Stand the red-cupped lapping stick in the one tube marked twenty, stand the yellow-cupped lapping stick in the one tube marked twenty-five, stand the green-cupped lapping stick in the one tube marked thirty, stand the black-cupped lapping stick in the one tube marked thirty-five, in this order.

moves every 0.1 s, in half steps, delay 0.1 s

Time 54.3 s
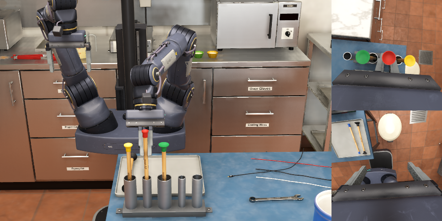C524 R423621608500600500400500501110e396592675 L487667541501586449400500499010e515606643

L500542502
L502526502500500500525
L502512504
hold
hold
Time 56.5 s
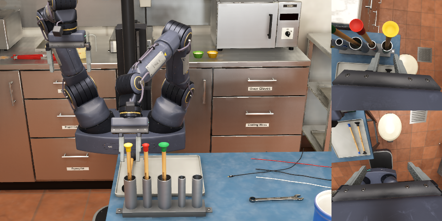C524 R423621608500600500400500501110e396592675 L474674550500586448400500500035e510604647

L502500450
L502498464
L501496482
hold
hold
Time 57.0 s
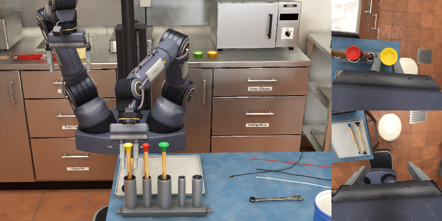C524 R423621608500600500400500501110e396592675 L474674541500586449400500500021e508609640

L502498502498498500478
hold
L500498502500500500500
hold
hold
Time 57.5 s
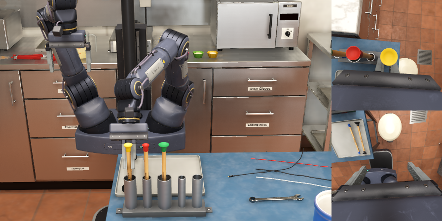C524 R423621608500600500400500501110e396592675 L474674541500586448400500499010e508609641

hold
L502472502
L502440502
L500414502
L498398502
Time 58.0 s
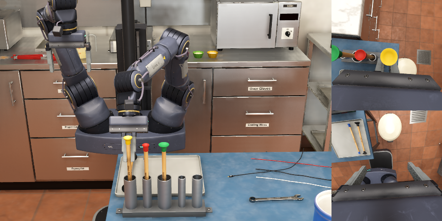C524 R423621608500600500400500501110e396592675 L474663541500586448400500500010e508608642

L500392502
L502394508
L507430530
L515468553
L539486566
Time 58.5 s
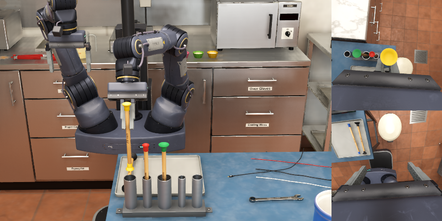C524 R423621608500600500400500501110e396592675 L476642548500586448400500500010e509603647

L565488567
L590494543
L607500517
L614504504
L614502502
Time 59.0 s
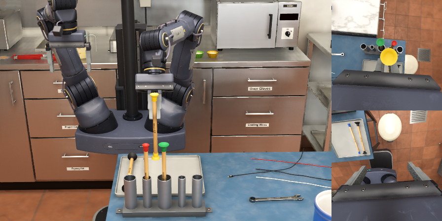C524 R424621607500600500400500501110e396592675 L502642556500586448400500500010e525596660

L610500495
L607502485
L576506456
L549510432
L521518439
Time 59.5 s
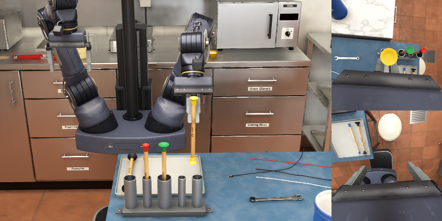C524 R424621608500600500400500501110e396592675 L523643546500586449400500500010e531601654

L510518464
L503512486
L500506498
hold
hold
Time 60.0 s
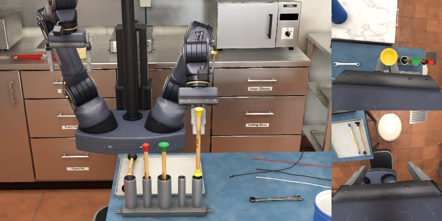C524 R424621608500600500400500501110e396592675 L524647541500586448400500499010e530604649

hold
L500500504
L498506506
L498508506
L498508504
L500508500
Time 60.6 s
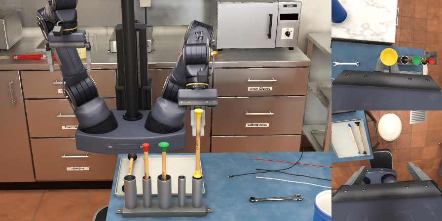C524 R424621608500600500400500501110e396592675 L524649542500586448400500499010e531603650

L500508498
L500508500
L500506502
hold
L500500502
